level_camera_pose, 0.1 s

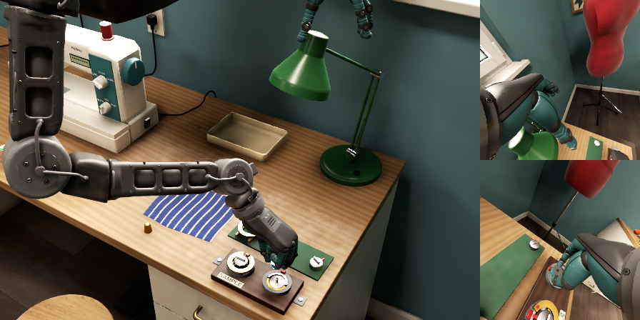R 78 851 747, 0 100 -1, 86 0 -51, 11, tips 15 28 124, 15 64 125, 6 44 67, -10 42 59. L 168 403 881, 4 96 -27, -99 0 -15, 96, tips 15 12 123, 21 -106 124, 4 -106 125, -13 -107 122. Base. Camera 917, 0 62 79, 100 0 0
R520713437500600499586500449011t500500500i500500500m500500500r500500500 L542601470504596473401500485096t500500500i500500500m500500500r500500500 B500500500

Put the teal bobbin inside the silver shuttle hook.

R520715432500600499586500449000t500504499i501495499
